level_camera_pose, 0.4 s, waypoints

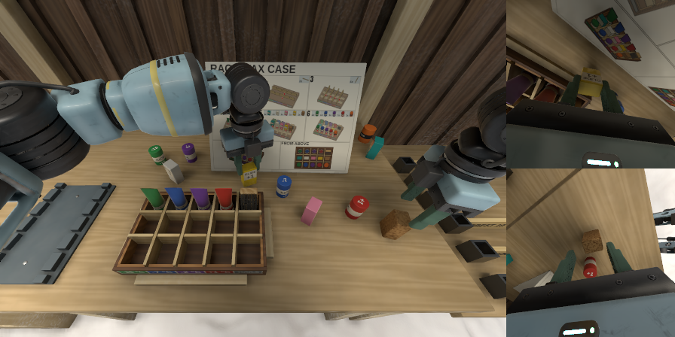R 325 326 191, 1 100 0, -29 0 -96, 57. L -13 350 329, 0 100 0, 93 0 37, 37. Base. Head 0 47. Camera 424, 0 73 68, 100 0 0
R581581298501600500471500404057 L497587332500600500593500537037 B500500500 E500500

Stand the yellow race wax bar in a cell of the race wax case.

R581582298 L494566326500600500597500525034
